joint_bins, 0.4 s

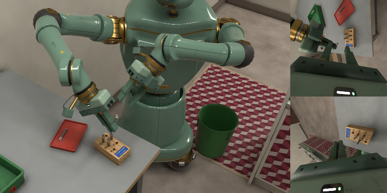R joints -26 133 50 83 -56 70 28, 668 -244 147, 27 54 -80, -41 -69 -60, 5. L joints 128 -4 -77 71 -111 76 -101, 599 -198 197, 31 -60 -74, -24 70 -67, 40. Torso joints 103. Camera 1411 -258 934, -74 11 -66, 9 99 6

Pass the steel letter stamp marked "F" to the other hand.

128 128 128 128 128 128 128 0 119 113 124 100 129 118 110 47 128
